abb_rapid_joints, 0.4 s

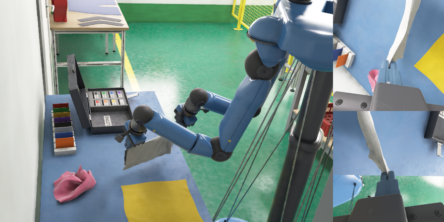R joints -55 11 106 -27 -108 -19, 407 81 173, 42 -17 -89, 79 -42 45, 2. L joints 22 8 110 23 -101 -133, 523 302 173, 38 -26 -89, -78 42 -46, 2. Torso joints 745. Base. Camera -106 1462 1102, 33 -80 -50, -90 -42 8
T_ROB_R: MoveAbsJ [-54.9,11.3,105.9,-27.5,-108.4,-18.6], vmax, fine, tool0;
T_ROB_R: g_MoveTo 2.1;
T_ROB_L: MoveAbsJ [22.0,8.1,109.9,23.0,-100.9,-133.0], vmax, fine, tool0;
T_ROB_L: g_MoveTo 2.1;
Set_torso [744.9];
Set_base [0.0,0.0,0.0];

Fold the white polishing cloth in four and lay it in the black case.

T_ROB_R: MoveAbsJ [-54.1,9.6,105.3,-26.0,-106.4,-17.1], vmax, fine, tool0;
T_ROB_R: g_MoveTo 3.6;
T_ROB_L: MoveAbsJ [20.3,8.1,107.1,21.5,-99.3,-133.2], vmax, fine, tool0;
T_ROB_L: g_MoveTo 3.6;
Set_base [-0.1,0.1,0.0];
